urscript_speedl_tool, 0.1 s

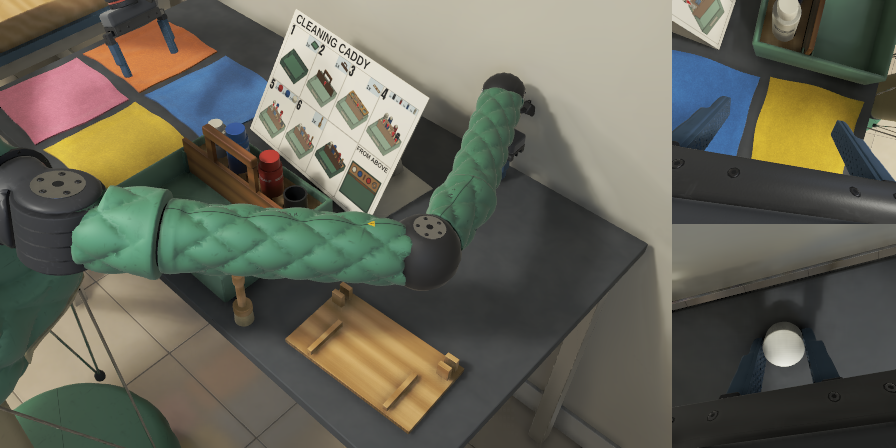R 340 1111 1224, 5 100 5, 71 0 -70, 39. L -397 904 1343, 29 92 -28, -68 0 -73, 110. Base. Camera 1929, 0 72 69, 100 0 0

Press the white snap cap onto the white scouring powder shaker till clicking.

speedl(in_tool([0.000, 0.000, 0.000, 0.00, 0.00, 0.00]), a=5) # right
rq_move(254) # right
speedl(in_tool([0.000, 0.000, 0.000, 0.00, 0.00, 0.00]), a=5) # left
rq_move(0) # left
set_base([0.000, 0.000, 0.00])
